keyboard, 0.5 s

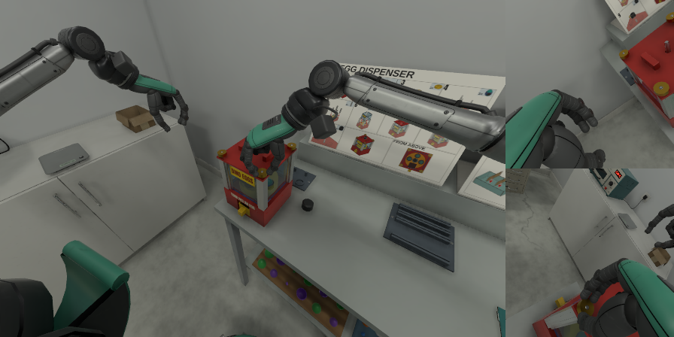R 10 282 321, -3 100 4, -99 -4 14, 18, tips 14 32 124, 23 63 125, 7 66 125, -10 41 59, -21 40 54. L -230 221 463, 1 100 0, -63 0 -78, 31, tips 15 -24 125, 24 -70 125, 6 -70 125, -10 -41 66, -22 -39 59. Base. Head 25 34. Camera 1308, -3 65 76, 100 5 0

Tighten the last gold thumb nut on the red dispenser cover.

R> a2 f1 w1 k2 e49 j2 x14 thumb 2 5 -1 index 0 -3 -1 middle 0 -2 -1 ring 0 1 0 little 0 1 -1 L> x1
